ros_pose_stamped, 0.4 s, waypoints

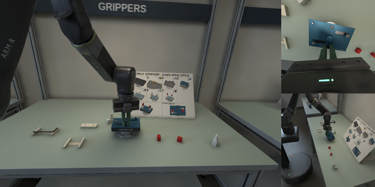R 513 -214 76, 0 0 -100, 33 -95 0, 9. Base. Camera -1 -278 396, 95 0 -32, 1 -100 4
pose: {position: {x: 0.5126, y: -0.2143, z: 0.0760}, orientation: {x: 0.986, y: 0.166, z: -0.001, w: 0.001}}
gripper: {position: 0.0087}
base: {forward: 0.0000, left: 0.0000, turn_left: 0.000}

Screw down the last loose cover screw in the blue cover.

pose: {position: {x: 0.5128, y: -0.2148, z: 0.0761}, orientation: {x: 1.000, y: 0.031, z: -0.002, w: 0.001}}
gripper: {position: 0.0238}
base: {forward: -0.0001, left: 0.0002, turn_left: 0.000}
